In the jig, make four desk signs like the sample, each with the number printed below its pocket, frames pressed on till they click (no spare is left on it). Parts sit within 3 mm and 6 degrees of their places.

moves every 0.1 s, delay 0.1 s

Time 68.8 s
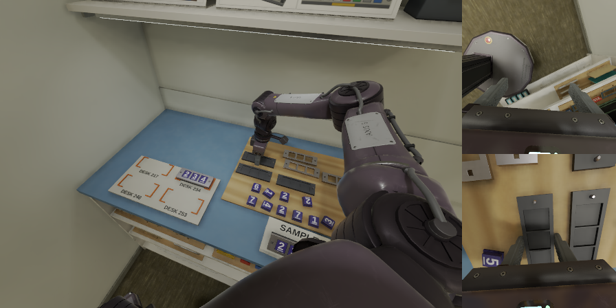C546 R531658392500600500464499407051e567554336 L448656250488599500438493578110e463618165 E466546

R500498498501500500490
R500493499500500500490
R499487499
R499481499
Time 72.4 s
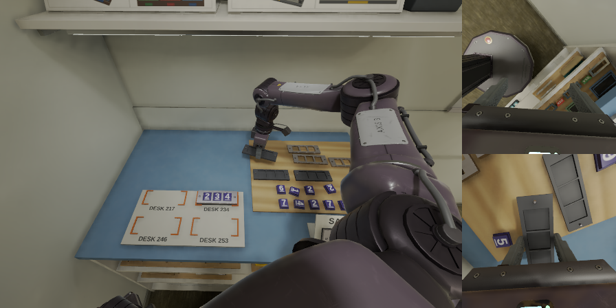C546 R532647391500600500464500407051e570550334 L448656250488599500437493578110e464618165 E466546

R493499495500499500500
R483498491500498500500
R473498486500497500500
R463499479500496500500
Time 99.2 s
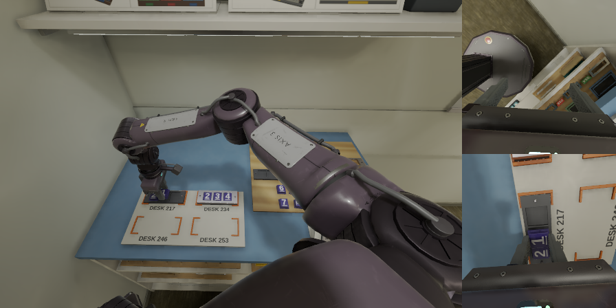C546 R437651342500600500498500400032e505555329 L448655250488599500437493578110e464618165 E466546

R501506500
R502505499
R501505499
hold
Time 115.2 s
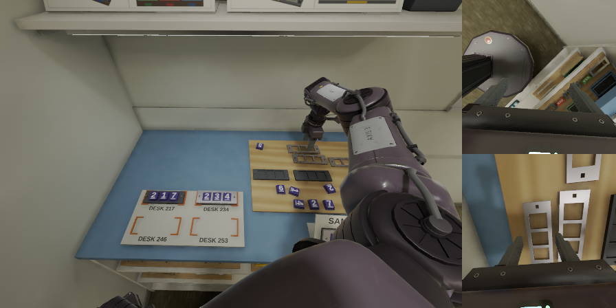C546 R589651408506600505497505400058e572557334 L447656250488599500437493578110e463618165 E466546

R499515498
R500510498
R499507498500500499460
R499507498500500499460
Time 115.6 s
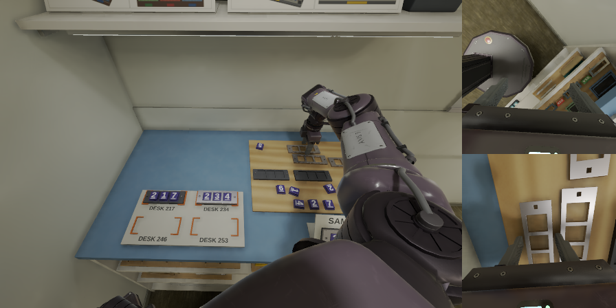C546 R589655409506600505497505400057e569561335 L448656250488599500437493578110e464618166 E466546

R499508499500500500460
hold
R500507501502499499460
R501505499501499499461
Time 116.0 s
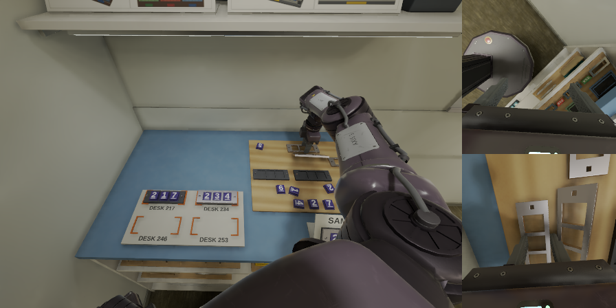C546 R589656409506600504497504400031e567563336 L448656251488599500437493578110e464618166 E466546

R500504500501500500500
hold
R500504499
R500498499
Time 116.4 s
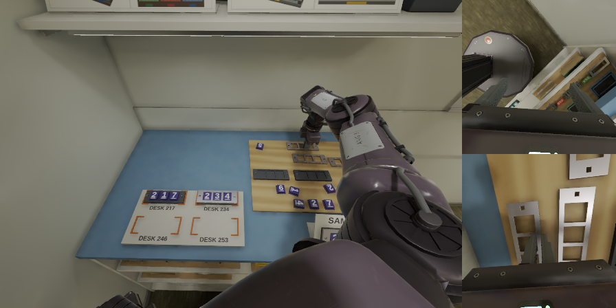C546 R589656409507600505497506400008e569562335 L448656251488599500437493578110e464618166 E466546

R499492499
R497483498
R493478494
R490483492
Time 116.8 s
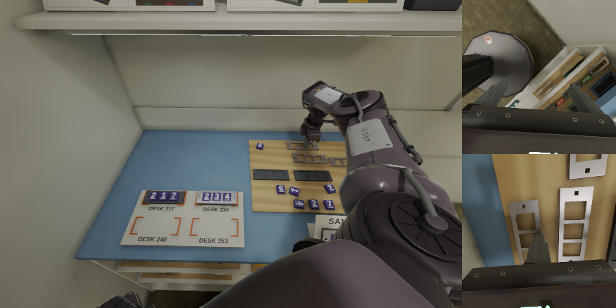C546 R588652408507600505497506400000e571559333 L447655250488599500437493578110e463618165 E466546

R493492494
hold
R500500499
hold
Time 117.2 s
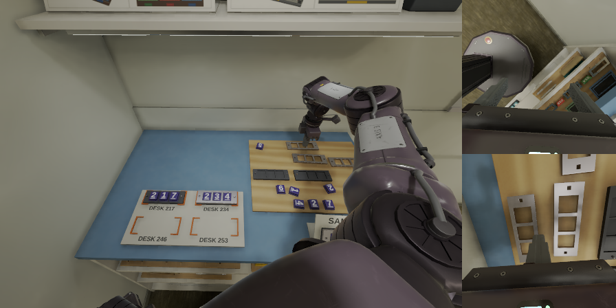C546 R586649407507600505497506400000e575555332 L447655250488599500438493578110e463618165 E466546

hold
R500497495500500500540
R501496491500501501540
R504497483499501502540
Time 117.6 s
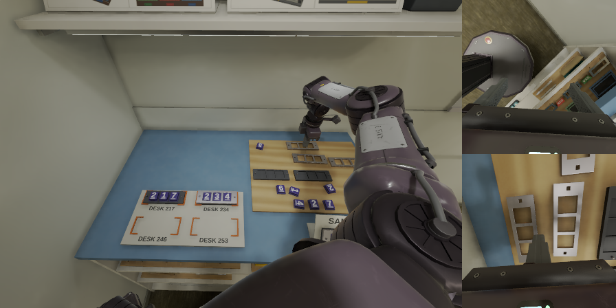C546 R586649406506600505497505400000e575555332 L447655250488599500437493578110e463618165 E466546

R507497476497502503540
R506497473497502504540
R505498473498502504540
R504499481499501502527
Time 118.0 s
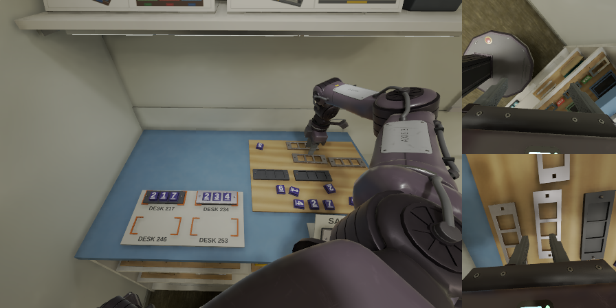C546 R589648396502600502494502400043e585553326 L447655250488599500438493578110e463618165 E466546

R502499489499501501500
R500499495
hold
hold
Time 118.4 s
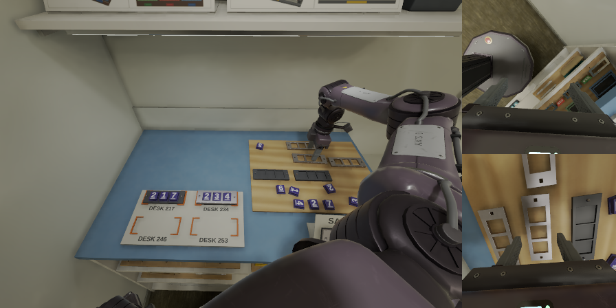C546 R589648393500600501493501400063e591553322 L447656250488599500438493578110e463618165 E466546

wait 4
R500499499
hold
hold
R500506499
R500514499
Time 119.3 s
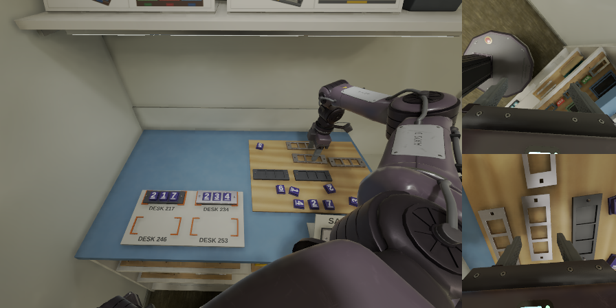C546 R590649393500600501492501400063e590553323 L447656250488599500438493578110e463618165 E466546

R500517498
R500516499
R500511499
R500505498500500500460
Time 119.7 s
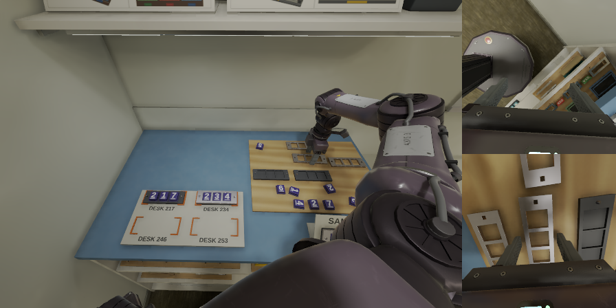C546 R590656393500600500493500400063e588555324 L447656250488599500438493578110e463618165 E466546

R500501498500500500460
R500500499500500500460
R500499499
hold
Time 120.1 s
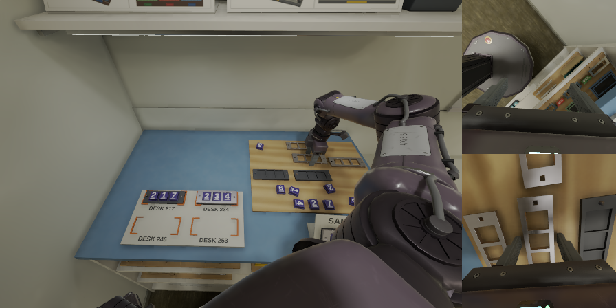C546 R590658393500600500493500400056e587556325 L447656250488599500437493578110e463618165 E466546

R499498499500500500460
R499497499500500500490
R499492498500500500490
R499486498501500500490
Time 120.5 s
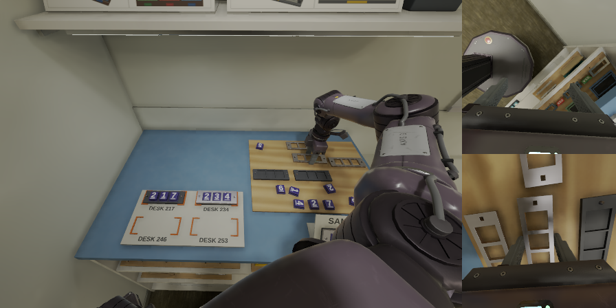C546 R590657393500600500493500400051e587556325 L447656250488599500438493578110e463618165 E466546

R498481498
R494479496
R482482493
R471487489499499500500
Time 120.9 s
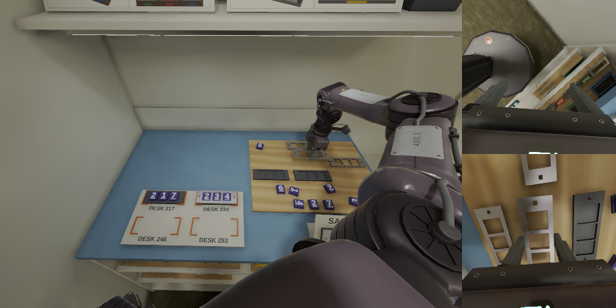C546 R587649392500600501492501400051e590553323 L447656250488599500438493578110e463618165 E466546

R459491485
R450494482
R445497481e498496502
R444499480e493496507
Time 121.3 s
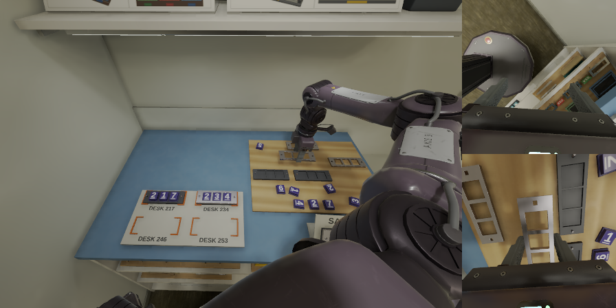C546 R568647386500600500493500400051e593553321 L447656250488599500437493578110e463618165 E466546

R443498480500499501500e489496508
R444499479
R444498480500499500500
R444499480
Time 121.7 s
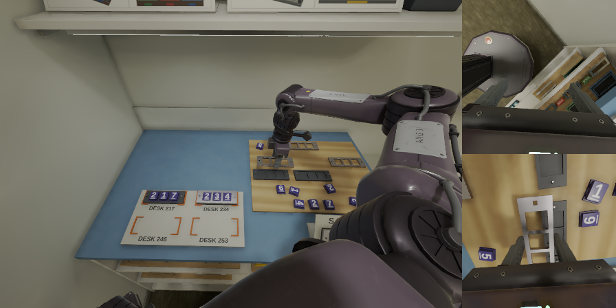C546 R543646377500600500494500400051e589551324 L447655250488599500438493578110e463618165 E466546

R443499480
R444499481
R444499480500499501500e467499516
R444498480e464497515
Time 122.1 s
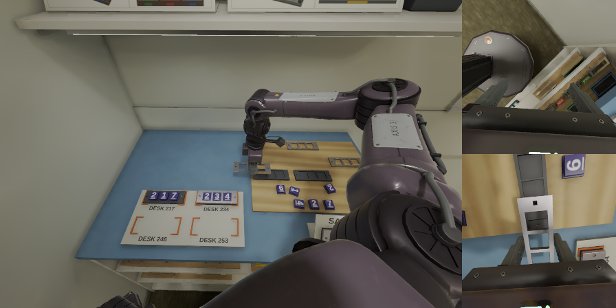C546 R518647369500600500495500400051e578551331 L448655250488599500437493578110e463618165 E466546

R444498480 Le500501502
R444498481500499500500
R443499480
R444500480
